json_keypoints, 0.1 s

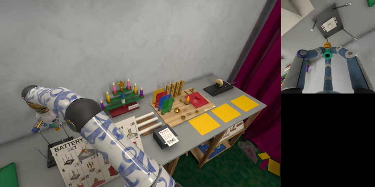R 633 318 252, 19 4 -98, 86 48 19, 18, tips 0 -18 146, 14 7 146, -14 8 145. Base. Camera 16 113 858, 68 -34 -65, -45 -89 0
{"arm": {"points": [609.8, 312.7, 369.4, 616.9, 308.8, 248.2, 649.3, 327.1, 255.4], "thumb": [0.0, -18.4, 145.8], "index": [14.3, 7.3, 145.7], "middle": [-14.4, 7.9, 145.3]}, "base": [0.0, 0.0, 0.000]}

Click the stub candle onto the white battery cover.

{"arm": {"points": [609.9, 313.0, 369.3, 623.2, 312.7, 249.5, 643.0, 323.8, 253.9], "thumb": [0.0, 2.7, 134.8], "index": [-8.5, -7.6, 130.1], "middle": [6.8, -6.9, 130.3]}, "base": [-0.1, 20.3, 0.001]}
